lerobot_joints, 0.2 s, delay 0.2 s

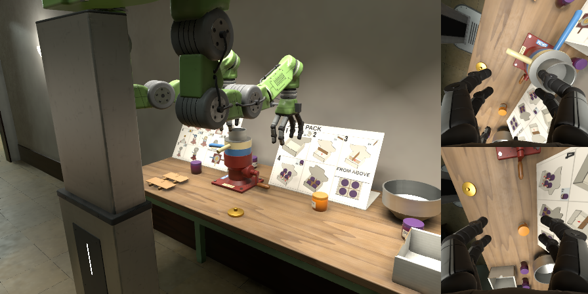R joints -2 -4 80 35 58 -145 67, 541 -182 1043, 0 1 -100, 99 -13 0, 90, tips 19 -53 147, 18 53 147, -18 53 147, -18 -53 147. L joints -20 -10 87 39 69 -158 -69, 490 53 1076, 0 0 -100, 92 39 0, 79, tips 18 48 147, 18 -47 147, -18 -47 147, -18 47 146. Torso joints 807. Base. Camera -495 -734 1344, 73 62 -27, 64 -77 -3
{"right_j1.pos": -1.8, "right_j2.pos": -3.9, "right_j3.pos": 79.9, "right_j4.pos": 35.3, "right_j5.pos": 57.9, "right_j6.pos": -144.6, "right_j7.pos": 66.8, "right_grip.pos": 71, "right_thumb_x.pos": 18.8, "right_thumb_y.pos": -52.9, "right_thumb_z.pos": 146.6, "right_index_x.pos": 18.4, "right_index_y.pos": 52.7, "right_index_z.pos": 146.8, "right_middle_x.pos": -18.4, "right_middle_y.pos": 52.7, "right_middle_z.pos": 146.6, "right_ring_x.pos": -18.4, "right_ring_y.pos": -52.6, "right_ring_z.pos": 146.7, "left_j1.pos": -19.7, "left_j2.pos": -9.9, "left_j3.pos": 87.0, "left_j4.pos": 39.5, "left_j5.pos": 68.7, "left_j6.pos": -158.3, "left_j7.pos": -68.6, "left_grip.pos": 63, "left_thumb_x.pos": 18.4, "left_thumb_y.pos": 47.6, "left_thumb_z.pos": 146.8, "left_index_x.pos": 18.4, "left_index_y.pos": -47.4, "left_index_z.pos": 146.6, "left_middle_x.pos": -18.4, "left_middle_y.pos": -47.5, "left_middle_z.pos": 146.9, "left_ring_x.pos": -18.4, "left_ring_y.pos": 47.1, "left_ring_z.pos": 146.5, "t1.pos": 806.6, "forward.pos": 0.0, "left.pos": 0.0, "turn_left.pos": 0.0}

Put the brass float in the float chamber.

{"right_j1.pos": 8.0, "right_j2.pos": -6.8, "right_j3.pos": 78.3, "right_j4.pos": 39.4, "right_j5.pos": 57.1, "right_j6.pos": -143.9, "right_j7.pos": 55.4, "right_grip.pos": 72, "right_thumb_x.pos": 18.8, "right_thumb_y.pos": -53.1, "right_thumb_z.pos": 146.6, "right_index_x.pos": 18.4, "right_index_y.pos": 53.8, "right_index_z.pos": 146.7, "right_middle_x.pos": -18.4, "right_middle_y.pos": 53.0, "right_middle_z.pos": 146.5, "right_ring_x.pos": -18.4, "right_ring_y.pos": -52.9, "right_ring_z.pos": 146.7, "left_j1.pos": -30.9, "left_j2.pos": -15.9, "left_j3.pos": 81.6, "left_j4.pos": 48.3, "left_j5.pos": 62.4, "left_j6.pos": -150.8, "left_j7.pos": -74.8, "left_grip.pos": 63, "left_thumb_x.pos": 18.4, "left_thumb_y.pos": 48.0, "left_thumb_z.pos": 146.8, "left_index_x.pos": 18.4, "left_index_y.pos": -47.8, "left_index_z.pos": 146.6, "left_middle_x.pos": -18.4, "left_middle_y.pos": -47.9, "left_middle_z.pos": 146.9, "left_ring_x.pos": -18.4, "left_ring_y.pos": 48.1, "left_ring_z.pos": 146.4, "t1.pos": 809.4, "forward.pos": 0.0, "left.pos": 0.1, "turn_left.pos": 0.0}
